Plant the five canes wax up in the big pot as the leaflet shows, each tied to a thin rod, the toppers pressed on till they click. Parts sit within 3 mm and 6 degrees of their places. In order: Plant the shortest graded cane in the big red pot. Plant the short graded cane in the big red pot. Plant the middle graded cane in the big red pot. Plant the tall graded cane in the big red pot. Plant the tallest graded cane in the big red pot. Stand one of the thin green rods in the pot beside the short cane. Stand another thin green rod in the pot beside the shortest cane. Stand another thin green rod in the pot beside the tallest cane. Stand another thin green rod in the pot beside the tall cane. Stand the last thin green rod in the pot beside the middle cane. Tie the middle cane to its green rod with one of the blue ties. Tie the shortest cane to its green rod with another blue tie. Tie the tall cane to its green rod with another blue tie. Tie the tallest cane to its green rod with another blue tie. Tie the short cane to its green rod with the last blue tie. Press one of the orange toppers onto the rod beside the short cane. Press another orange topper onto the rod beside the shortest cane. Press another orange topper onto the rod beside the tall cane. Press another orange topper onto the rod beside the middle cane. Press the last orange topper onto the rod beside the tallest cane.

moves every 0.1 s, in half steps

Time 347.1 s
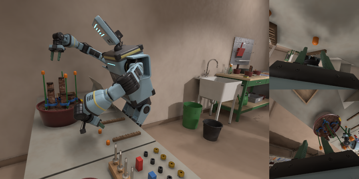C515 R331530568499590457600500498046e369504654 L448628470537571560415500552046e492545436

L504542501
L503540501
L500530500
L500518500
hold
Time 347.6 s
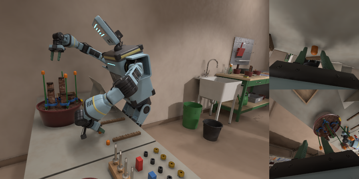C515 R331530568499590457600500498046e369504654 L448636470537571561415500552046e489550437

hold
L500500500500500500460
L500500500500500500460
L500500500500500500460
L500500500500500500468
hold
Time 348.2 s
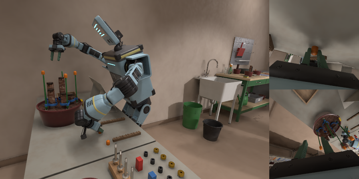C515 R331530568499590457600500498046e369504654 L448636470537571560415500552021e489550437

hold
L500498500
L500484500
L500466500
L498452501e515470493
L498444501e517468493
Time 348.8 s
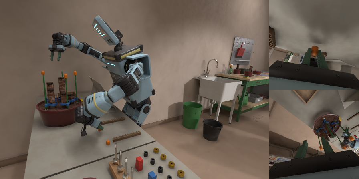C515 R331530568499590457600500498046e369504654 L448630470537571560415500552021e491547436

L500452500e515476495
L503468501502500499500e511486496
L500484500
hold
hold
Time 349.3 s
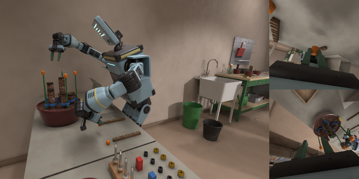C515 R331530568499590457600500498046e369504654 L448622470537570561415500552021e494543435

hold
L482486495500494500500
L461470490500488500500
L436450483500482500500
L420438480500478500500
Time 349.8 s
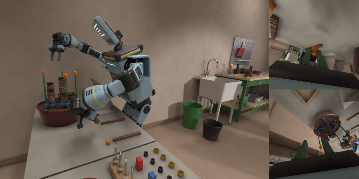C515 R331530568499590457600500498046e369504654 L440616468532570563411500545021e491542435

L410430476500474500500
L408430475500474500500e456474508
L410430476500474500500e452472509
L411430478500474500500
L409428485500474500500
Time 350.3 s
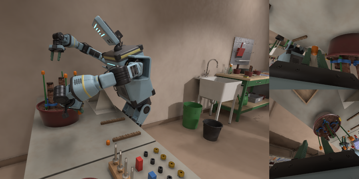C515 R331530568499590457600500498046e369504654 L416597462516570569403500523021e480536438

L410426493498472501500
L411424506498472501500
L414422515501472502500
L418422526501472502500e468464517
L422422538500470500500e474458517
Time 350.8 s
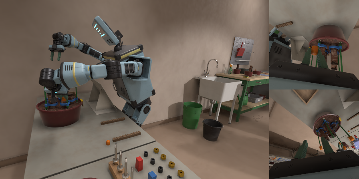C515 R331530568499590457600500498046e369504654 L393577465498571571400500497021e469528442

L426424551500472500500
L433428559500474500500
L437428565501474502500
L440428568501472502500
L441430570500474500500e478454524
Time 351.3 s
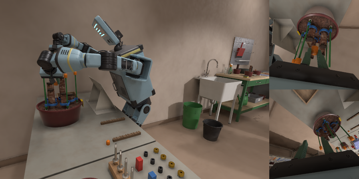C515 R331530568499590457600500498046e369504654 L375557481480571568404500472021e463518447

L442430569500474500500e478448528
L446434566500476500500
L451442558501478502500
L465470541501484502500
L478494524501490502500
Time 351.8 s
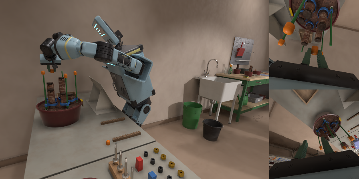C515 R331530568499590457600500498046e369504654 L362542497467571562412500453021e457507454

L490504509
hold
hold
hold
L490502489
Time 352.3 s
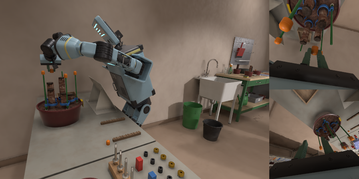C515 R331530568499590457600500498046e369504654 L360543498466571562412500452021e456508455

L476504478
L465504469
L462502468
L470502472
L479502480
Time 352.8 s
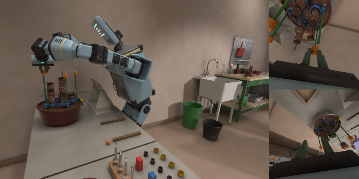C515 R331530568499590457600500498046e369504654 L353543491466571562412500452021e448511460

R500500500 L488508489
L497512497
L500516500
L500516500
L500516500
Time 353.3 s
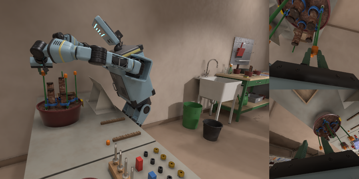C515 R331530568499590457600500498046e369504654 L351547490466571562412500452021e447513460

L500512500
L500510500
hold
hold
L500506500
L500512500
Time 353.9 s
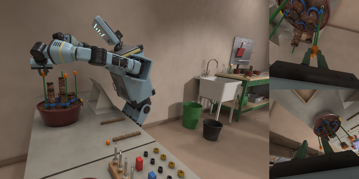C515 R331530568499590457600500498046e369504654 L351549490466571562412500452021e447514460

L500518500
L500516500
L501516502
L500514500
L495506491501500496500
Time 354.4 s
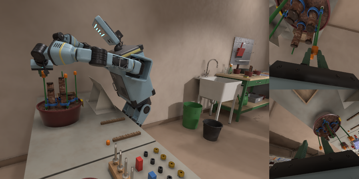C515 R331530568499590457600500498046e369504654 L351550490465570562413499452021e447515459

L493498483503500495500
L493498485503500497500
L496500493
L500506500
L502514506
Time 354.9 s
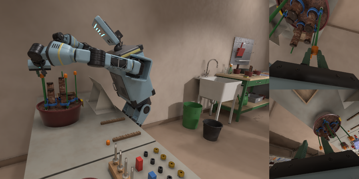C515 R331530568499590457600500498046e369504654 L350550487466570563412502452021e445517461

L502514508498500501500
L503516510e507492496
L502516508497500499500e505494496
hold
hold
